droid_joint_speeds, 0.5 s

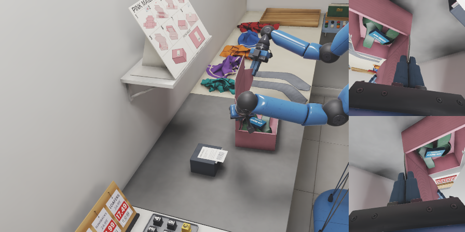R joints 19 28 79 42 -100 -75, 625 -249 208, 27 61 -75, -92 40 0, 6. L joints 9 29 77 41 -96 -72, 642 159 208, 21 -63 -75, 95 32 0, 6. Torso joints 778. Base. Camera 487 1415 1076, 28 -78 -56, -96 -27 -9

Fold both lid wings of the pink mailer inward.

[-0.09, -0.43, 0.64, -0.21, 0.34, 0.68, 1.00, -0.12, -0.42, 0.63, -0.26, 0.33, 0.72, 1.00, 0.000, 0.000, 0.000, 0.000]
